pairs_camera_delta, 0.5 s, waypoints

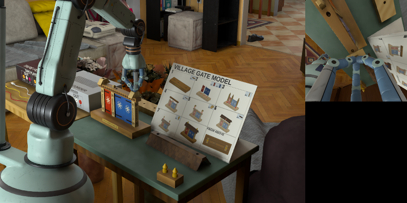R -73 -54 1738, 1 92 38, 95 11 -29, 0, tips 0 -7 144, 7 4 144, -6 4 145. Base. Camera 812, -1 -92 -38

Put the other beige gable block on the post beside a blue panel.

position x=+0 y=-14 z=-5 rotation rx=-0.2 ry=+0.1 rz=-0.2 grip=+5 thumb thumb_x=+0 thumb_y=-3 thumb_z=+3 index index_x=+2 index_y=+2 index_z=+2 middle middle_x=-3 middle_y=+2 middle_z=+2 | base forward=+0 left=+0 turn_left=+0.0
